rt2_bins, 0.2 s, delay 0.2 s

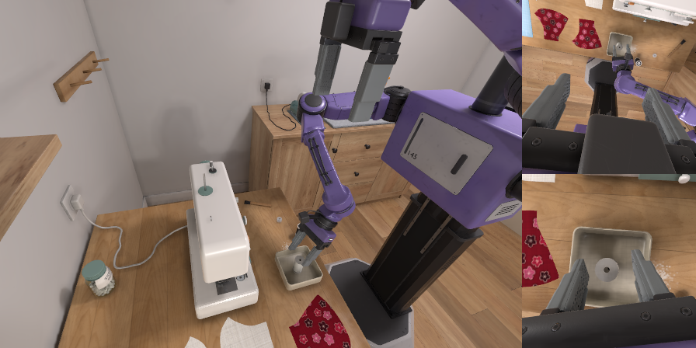R 481 4 80, 48 13 -87, 26 -97 0, 55. L 548 74 597, 0 0 -100, 0 -100 0, 94. Camera 774 369 711, -28 -75 -60, -95 30 7

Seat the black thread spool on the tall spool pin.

0 112 99 129 128 128 119 106 128 128 128 128 128 128 0
